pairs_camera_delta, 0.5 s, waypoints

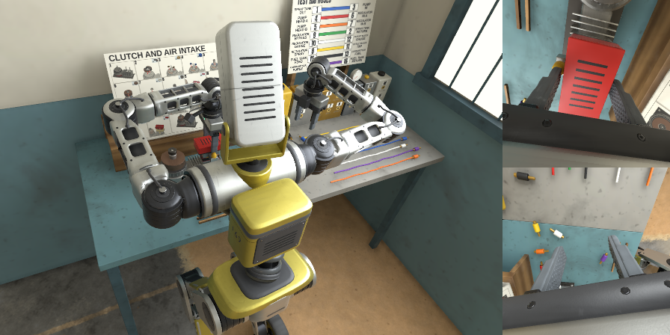R 192 -165 1259, -11 72 69, 69 55 -47, 58. L -143 -89 1227, -11 72 68, -42 -66 63, 65. Base. Camera 1696, 10 -72 -68

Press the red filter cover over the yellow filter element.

R: position x=+0 y=+0 z=+0 | L: position x=-13 y=-24 z=-44 rotation rx=-1.0 ry=+7.4 rz=+7.0 | base forward=+0 left=+0 turn_left=+0.0
